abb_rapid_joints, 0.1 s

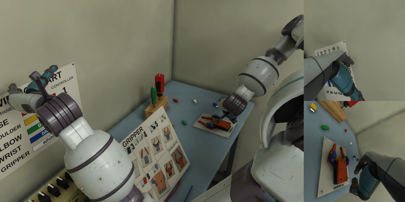R joints 79 75 -123 131 17 -102 107, 338 -503 66, -26 -47 -84, 76 -64 12, 4, tips 24 41 133, 26 76 135, 9 54 93. L joints 36 10 10 114 33 -67 98, 781 247 496, 64 -77 9, -72 -55 43, 119, tips 21 14 152, 30 -130 154, 6 -130 154. Torso joints 562. Base. Camera 83 677 868, 45 -72 -52, -85 -53 0
T_ROB_R: MoveAbsJ [79.5,75.3,-122.7,130.8,17.3,-102.3,106.9], vmax, fine, tool0;
T_ROB_R: g_MoveTo 4.0;
T_ROB_R: Set_thumb [24.4,40.7,133.4];
T_ROB_R: Set_index [26.4,76.1,135.3];
T_ROB_R: Set_middle [8.6,54.2,92.6];
T_ROB_L: MoveAbsJ [36.4,9.9,10.0,114.1,33.2,-67.3,97.9], vmax, fine, tool0;
T_ROB_L: g_MoveTo 119.0;
T_ROB_L: Set_thumb [21.4,13.5,151.9];
T_ROB_L: Set_index [29.9,-129.6,153.6];
T_ROB_L: Set_middle [5.8,-130.1,154.5];
Set_torso [561.8];
Set_base [0.0,0.0,0.0];

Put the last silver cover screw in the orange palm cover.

T_ROB_R: MoveAbsJ [79.7,75.9,-122.7,131.1,16.9,-101.9,106.5], vmax, fine, tool0;
T_ROB_R: g_MoveTo 3.9;
T_ROB_R: Set_thumb [24.5,40.8,133.4];
T_ROB_R: Set_index [26.2,76.0,135.2];
T_ROB_R: Set_middle [8.6,54.8,92.3];
T_ROB_L: MoveAbsJ [36.4,9.9,10.0,114.1,33.1,-67.3,97.9], vmax, fine, tool0;
T_ROB_L: Set_thumb [21.3,13.5,151.9];
Set_base [-0.1,-0.1,0.0];
